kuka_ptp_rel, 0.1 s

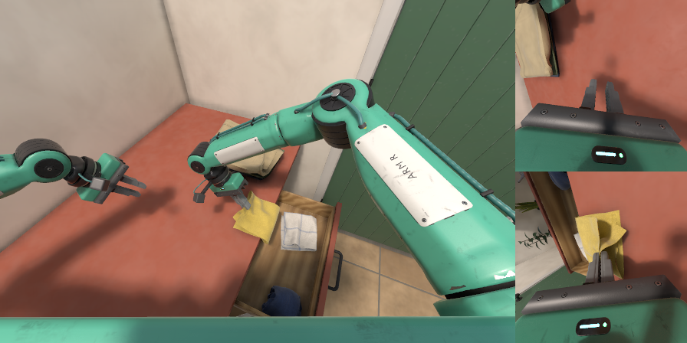R joints 94 -11 -124 74 112 -93 -80, 499 40 868, -22 -53 -82, 32 75 -57, 2. L joints 88 84 -98 125 90 -53 -92, 485 339 973, 31 -39 -87, -68 55 -49, 17. Torso joints 653. Base. Head 0 48. Camera 134 3 1442, 67 0 -75, 0 -100 0

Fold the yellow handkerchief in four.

R: PTP_REL {A1 -0.66, A2 -0.66, A3 -0.36, A4 -1.31, A5 0.04, A6 -0.82, A7 -0.74}
R: GRIP(0.0)
L: PTP_REL {A1 0.01, A2 -0.02, A3 0.00, A4 0.02, A5 -0.03, A6 -0.01, A7 0.05}
